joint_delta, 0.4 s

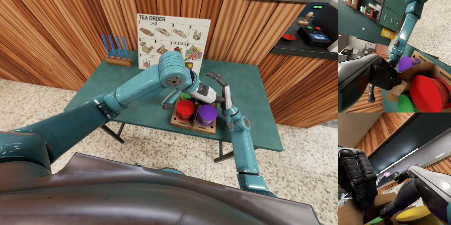R joints 13 6 -6 90 129 -45 -60, 516 -70 167, 26 97 -1, 68 -18 71, 92, tips 13 -7 124, 21 100 125, 4 100 125. L joints 56 12 -55 115 45 -82 -26, 441 -58 161, 43 -2 -90, 5 100 0, 0, tips 16 -39 124, 21 -51 125, 8 -51 124. Torso joints 274. Base. Camera 147 13 533, 50 10 -86, 20 -98 0

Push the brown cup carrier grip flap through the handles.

R503485488503489514497499t503501501m500500500 L498496495493497503499501t506463479i498523488m496513493 T499 B500500500
